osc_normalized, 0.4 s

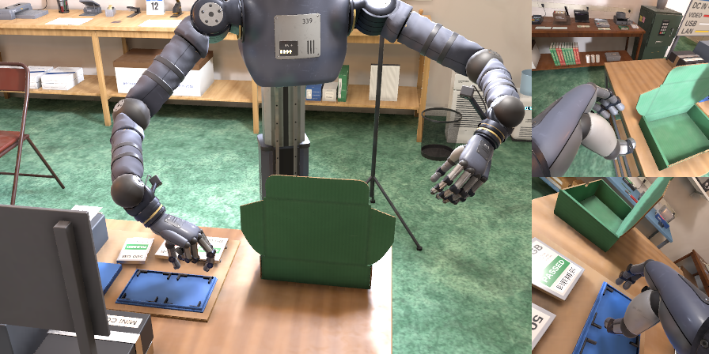R 537 -328 61, 6 9 -99, 34 93 11, 58, tips 15 11 124, 24 83 126, 6 84 125, -10 40 66, -22 39 60. L 585 216 235, -22 -63 -74, -94 33 0, 50, tips 15 -14 124, 21 -79 125, 4 -79 126, -12 -80 122, -27 -82 109. Camera 1660 -313 836, -88 13 -45, 15 99 -2

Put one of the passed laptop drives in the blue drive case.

[-0.065, 0.021, -0.006, -0.016, 0.007, 0.002, -0.32, 0.001, -0.025, 0.000, 0.000, 0.025, 0.000, 0.000, 0.025, 0.000, 0.000, 0.000, 0.000, 0.000, 0.000, 0.000, 0.000, 0.000, 0.000, 0.000, 0.000, 0.000, -0.04, 0.000, 0.000, 0.000, 0.000, 0.000, 0.000, 0.000, 0.000, 0.000, 0.000, 0.000, 0.000, 0.000, 0.000, 0.000]
